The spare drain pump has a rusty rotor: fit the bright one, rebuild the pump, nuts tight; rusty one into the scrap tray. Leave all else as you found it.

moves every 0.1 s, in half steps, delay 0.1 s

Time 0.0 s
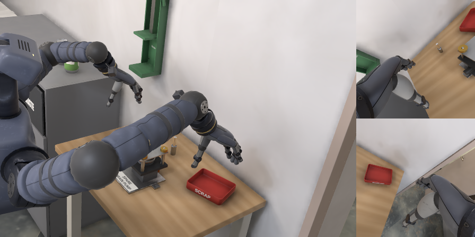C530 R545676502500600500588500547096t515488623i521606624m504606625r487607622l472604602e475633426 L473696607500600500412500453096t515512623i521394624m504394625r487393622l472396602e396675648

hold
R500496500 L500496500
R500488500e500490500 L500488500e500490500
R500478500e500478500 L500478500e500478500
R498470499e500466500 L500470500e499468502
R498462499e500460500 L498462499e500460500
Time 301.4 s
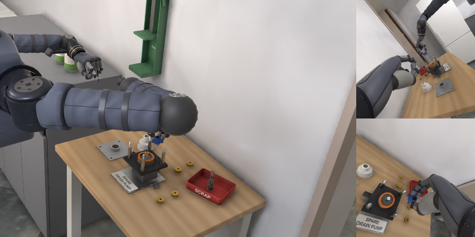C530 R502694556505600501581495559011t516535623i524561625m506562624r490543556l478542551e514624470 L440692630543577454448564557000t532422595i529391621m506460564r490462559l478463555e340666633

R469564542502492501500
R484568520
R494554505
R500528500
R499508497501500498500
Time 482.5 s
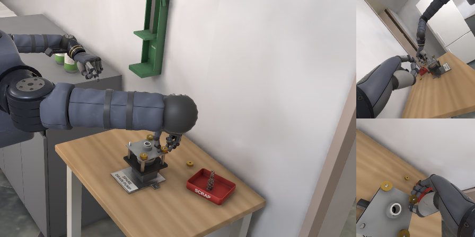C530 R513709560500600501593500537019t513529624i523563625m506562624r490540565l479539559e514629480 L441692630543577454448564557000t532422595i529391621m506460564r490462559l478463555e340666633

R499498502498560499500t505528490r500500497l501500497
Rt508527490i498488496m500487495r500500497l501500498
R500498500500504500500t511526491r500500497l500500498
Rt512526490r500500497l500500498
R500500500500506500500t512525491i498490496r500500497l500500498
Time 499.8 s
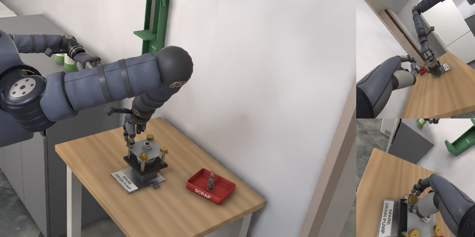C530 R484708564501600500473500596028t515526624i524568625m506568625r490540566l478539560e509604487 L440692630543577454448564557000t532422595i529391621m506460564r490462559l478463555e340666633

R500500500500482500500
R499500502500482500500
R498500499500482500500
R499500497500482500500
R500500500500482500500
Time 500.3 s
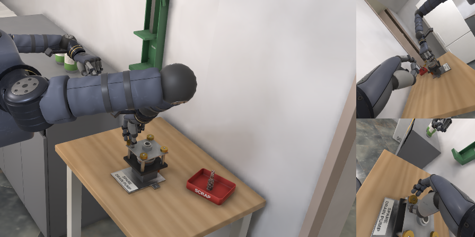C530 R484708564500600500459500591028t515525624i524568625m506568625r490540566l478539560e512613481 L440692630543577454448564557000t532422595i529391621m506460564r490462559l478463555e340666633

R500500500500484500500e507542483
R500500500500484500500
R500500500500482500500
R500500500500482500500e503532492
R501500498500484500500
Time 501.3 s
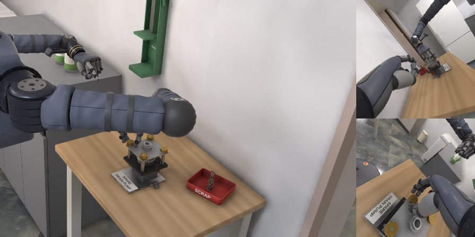C530 R484708564500600500410500543028t515525624i524568625m506568625r490540566l478539560e514635485 L441692630543577454448563557000t532422595i529391621m506460564r490462559l478463555e340666633

R500500500500394500500e482508592
R498502499498394499500
R500500500499394497500e472498590
R500500500499394497500
R501500498499394497500e469486573
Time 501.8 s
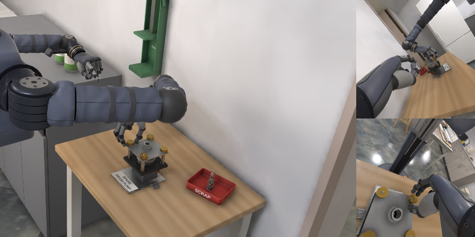C530 R484708564500600501415500447028t515525624i524568625m506568625r490540566l478539560e507637508 L440692630543577454448564557000t532422595i529391621m506460564r490462559l478463555e340665633

R501502498499394497500
R503500499499394497500e473480554
R500500500499394497500
R500498500499394497500
R501498498500404500500e490472515
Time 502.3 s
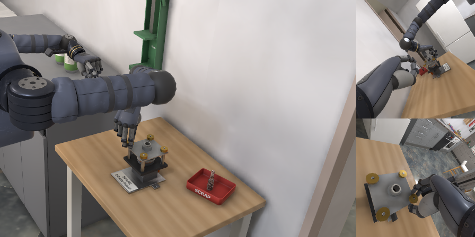C530 R484708564500600500489500401028t515525624i524568625m506568625r490540566l478539560e502633519 L440692630543577453448564557000t532422595i529391621m506460564r490462559l478463555e340666633

R501500498500444500500 Le500500500
R500500500498482499500
hold
hold
R500500500500504500500t500505500i500495500m500495500
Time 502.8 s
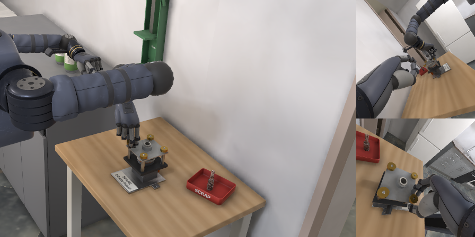C530 R484708564500600500534500406028t515525624i524568625m506568625r490540566l478539560e500629522 L440692630543577454448564557000t532422595i529391621m506460564r490462559l478463555e340666633

R498500499502506501500
R499500497502510501500i500495500m500495500
R501500498500520500500t500500499i499500500m500499500
R500500500500554500500t501508498i499497499m500497499r500500499l500500499
R500500500500588500500t502517495i499493498m500493497r500500497l501500497
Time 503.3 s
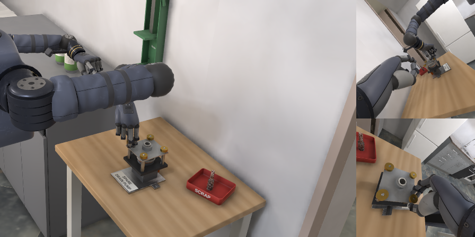C530 R484708564500600500525500403021t515528624i524564625m506564626r490540566l478539560e500630521 L440692630543577454448564557000t532422595i529391621m506460564r490462559l478463555e340666633

R501500498500602500500t502521494i499490497m499490496
R501500498500604500500t502519494m499490496r500500497l501501497e522522462
R501500498500606500500t503520494i498490497m499489496r500500497l501501498e525510454
R499500497502606501500m500490496l501500498
R498500499502606501500r500500497l500500498e531508427
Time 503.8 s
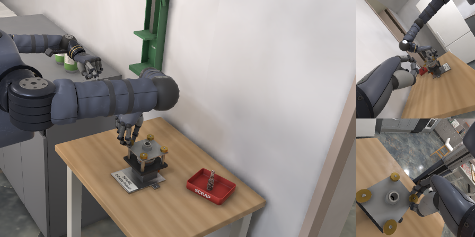C530 R484708564501600500430500428016t514531624i524563625m505562625r490540562l479540555e507636509 L441692630543577454448564557000t532422595i529391621m506460564r490462559l478463555e340666633

R498500499502606501500i498490497l500500498
R498500499502606501500e528498410
R498500499500604500500m500491496r500501497l500501498
R498500499500604500500e517486412
R498500499502604501500
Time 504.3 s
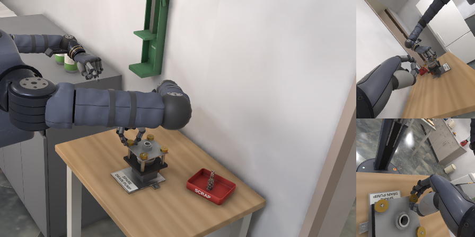C530 R484708564501600500401501510017t514531624i524563625m506562625r490540559l479540553e513636491 L441692630543577453448564557000t532422595i529391621m506460564r490462559l478463555e340666633

R498498499502594501500
R500498500502584501500t504520493r500501499l500501499e501460457
R499500502500574500500
R499500502500556500500e496436502
R499498502502544501500r499501499
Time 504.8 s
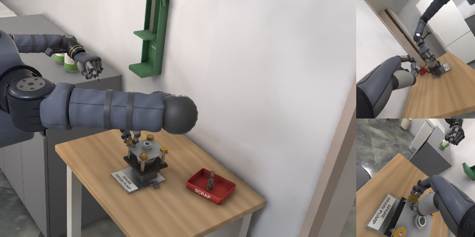C530 R484709563500600500446501584016t514531624i524563625m506562625r490542556l478542551e514623476 L440692630543577454448564557000t532422595i529391621m506460564r490462559l478463555e340666633

R499498502500540500500e492446519
R497498501500538500500e495476507
R497500501500540500500
R497500501500550500500
R497500501500560500500
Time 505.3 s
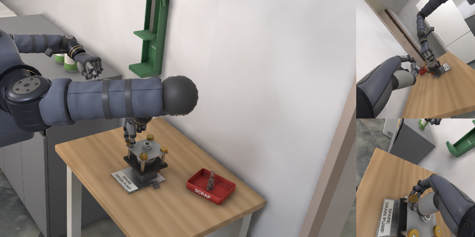C530 R484709563500600500482500598016t513531624i524562625m506562625r490542556l478542551e514621475 L441692630543577453448564557000t532422595i529391621m506460564r490462559l478463555e340666633

R499500502500566500500
R499500502500580500500e503558514
R499500502498596499500t506520493r500501500
R499498502498606499500e497546571
R501498503500608500500
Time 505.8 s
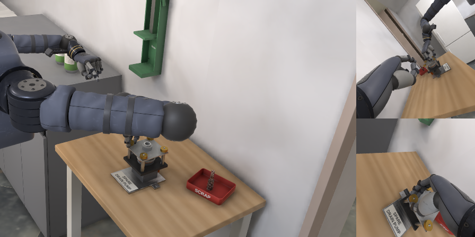C530 R484709563499600500554501584016t514531624i524563625m506562625r490543556l478542551e514636481 L441692630543577454447563557000t532422595i529391621m506460564r490462559l478463555e340666633

R501500503501608498500e481540601
R501498503498608499500
R501500503497608501500e470526596
R501500503497608501500e469486598
R499500502496608499500e470454593
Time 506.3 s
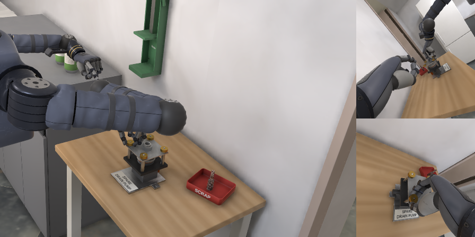C530 R484709563499600501599501510016t514531624i524562625m506562625r490543556l478542551e510644500 L440692630543577454448563557000t532422595i529391621m506460564r490462559l478463555e340666633

R500498500496606499500e467446579
R502498501497576501500i497489496e478460550
R502498501498534499500
hold
hold
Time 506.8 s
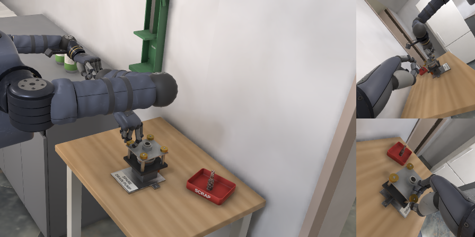C530 R484708564501600501580500440017t515531624i523563625m505562625r490543556l478542551e503634517 L440692630543577454448564557000t532422595i529391621m506460564r490462559l478463555e340667633

R500500500499490502500t504518494i499490497m500492497e501480503
R500500500499474502500t502508498i499495499m500496499e499462502
R502500501500440500500t500499500i500501500m500501500
R502500501500410500500t499498500i499502500m500502500
R502500501498396499500t500497500i500503500m500503500
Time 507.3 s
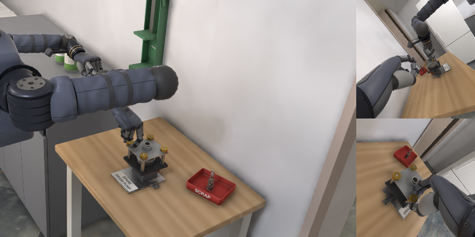C530 R484708564500600501595500469019t515530624i524564625m505564625r490543556l478542551e505627513 L440692630543577454448564557000t532422595i529391621m506460564r490462559l478463555e340666633

R500500500498394499500t500497500i500503500m500503500
R499500497498394499500e526468428
R499500497500394500500
R499500497499394502500t500499500m501501500r500498503l501498502e527492397
R501500496500394500500r500497504l501497503e523504389
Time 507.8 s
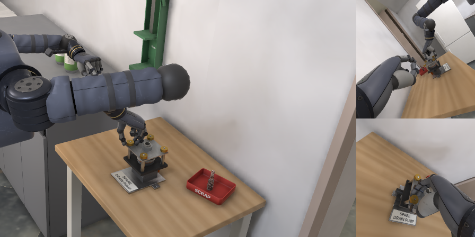C530 R483709564500600500578500563026t515526624i523568625m505567625r490543556l478542551e512620493 L440692630543577453448564557000t532422595i529391621m506460564r490462559l478463555e340666633

R502500497500394500500m501501500r500498506l500498505
R501500498502400501500e498458450
R502498501502430501500i500501500l500500502
R501498503500462500500r500500502l501500502
R502500501500476500500r500500502
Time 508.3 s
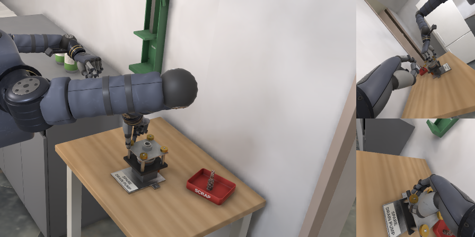C530 R484709563500600500510500600027t515526624i523568625m506568625r490540562l478539556e512614481 L441692630543577454448564557000t532422595i529391621m506460564r490462559l478463555e340666633

R503500499502480501500r500500502
R501500498500480500500r500500502l500500502
R500500500500480500500r500500502
R500500500499480502500e490474518
R500500500500478500500e490478518
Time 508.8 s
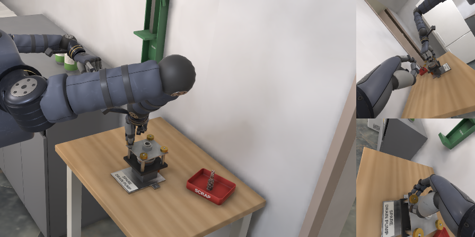C530 R484709563500600500488500599028t515526624i524569625m506568625r490540565l478539559e510607485 L441692630543577454448563557000t532422595i529391621m506460564r490462559l478463555e340666633

R502500501500478500500e494486513
R502500501500480500500e499498504
R503500499501482498500e505510493
R500500500500482500500
R498500499500482500500
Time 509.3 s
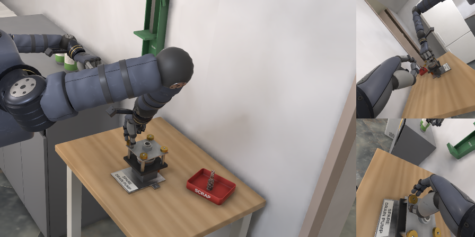C530 R484709564501600500468500595028t515526624i524569625m506568625r490540566l478539559e510607485 L440692630543577454448564557000t532422595i529391621m506460564r490462559l478463555e340666633

R498500499500482500500
R501500498500482500500
R501500498500484500500
R500500500500484500500
R499500502500484500500e506536485
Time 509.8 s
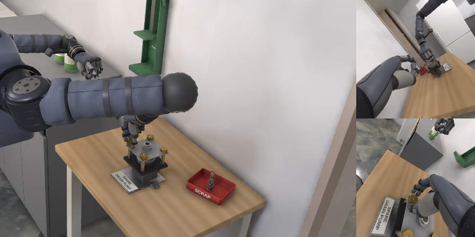C530 R484709563500600500453500588028t515526624i524569625m506568625r490540566l478539559e513619478 L441692630543577454448564557000t532422595i529391621m506460564r490462559l478463555e340666633

R500500500500482500500
R501500498500482500500e504534488
R500498500500484500500
R498500499500480500500e502532497
R499500502500452500500e502562504 Le501498498
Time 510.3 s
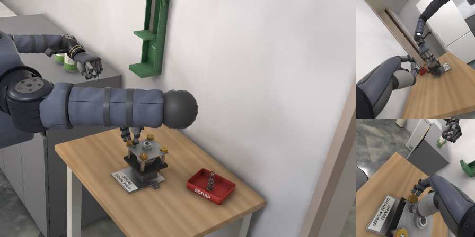C530 R484708564500600500439500579028t515526624i524569625m506568625r490540566l478539559e514628476 L441692630543577454448564557000t532422595i529391621m506460564r490462559l478463555e340666633

R500502500500420500500
R501502498500402500500
R502500501500396500500
R499500502500394500500e485512596
R497500501498392499500
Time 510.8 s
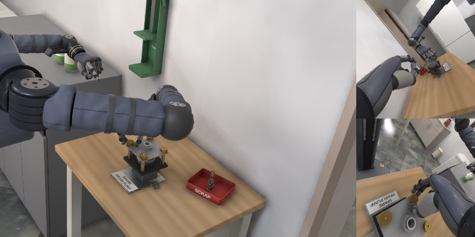C530 R484709563500600500402500521028t515526624i524569625m506568625r490540566l478539559e513639487 L441692630543577454447563557000t532422595i529391621m506460564r490462559l478463555e340666633

R498498499499394497500
R500500500499394497500e470482589
R502500501499394497500
R502500501499394497500e470482569
R501500498499394497500
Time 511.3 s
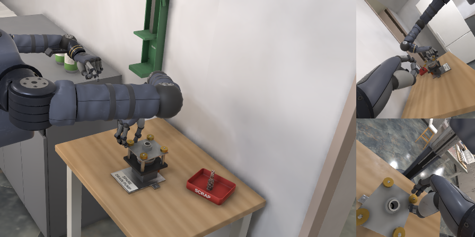C530 R483709564499600501438500422028t515526624i523569625m506568625r490540566l478539559e505637514 L441692630543577454448564557000t532422595i529391621m506460564r490462559l478463555e340666633

R501498498499394497500e477478545
R501500498499394497500
R501500498499398497500e487472523
R500500500500430500500
R500500500500472500500
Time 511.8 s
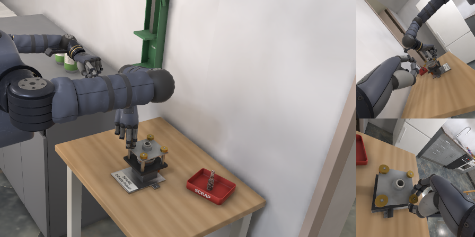C530 R484709563500600500522500402028t515526624i524569625m506568625r490540566l478539559e501632520 L440692630543577454448564557000t532422595i529391621m506460564r490462559l478463555e340666633

hold
R500500500
Rt500502500i500497500m500497500
R498498499500502500500t500504500i500495500m500495500
R500498500500506500500i500495500m500495500
